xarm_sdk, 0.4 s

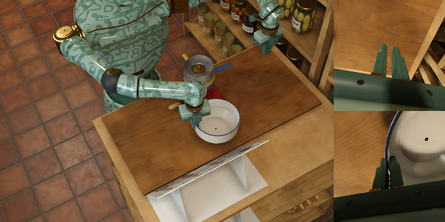R 587 67 101, 0 -1 -100, 21 98 -1, 4. L 470 462 194, 0 1 -100, -2 100 1, 10. Base. Camera 1457 -351 1533, -56 20 -81, 44 89 -8
right.set_servo_cartesian([586.7, 67.4, 101.3, -179.6, 0.4, 167.6])
right.set_gripper_position(31)
left.set_servo_cartesian([470.2, 462.4, 193.9, 179.6, 0.2, -178.9])
left.set_gripper_position(76)
base.move(0.0, 0.0, 0.0)

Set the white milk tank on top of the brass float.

right.set_servo_cartesian([586.2, 69.3, 183.2, -180.1, 0.5, 167.6])
right.set_gripper_position(2)
left.set_servo_cartesian([469.5, 462.4, 194.4, 179.6, 0.3, -178.9])
left.set_gripper_position(77)
